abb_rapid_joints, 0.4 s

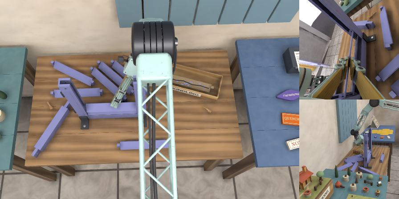R joints 11 71 80 31 77 82, 740 38 134, -51 61 -61, 69 -13 -71, 7. Torso joints 209. Camera 215 -14 1428, 36 -8 -93, -22 -98 0
MoveAbsJ [10.8,70.9,79.7,31.2,76.9,81.9], vmax, fine, tool0;
g_MoveTo 6.6;
Set_torso [209.1];

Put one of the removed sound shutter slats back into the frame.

MoveAbsJ [11.3,70.9,79.1,30.7,77.7,82.0], vmax, fine, tool0;
g_MoveTo 16.0;
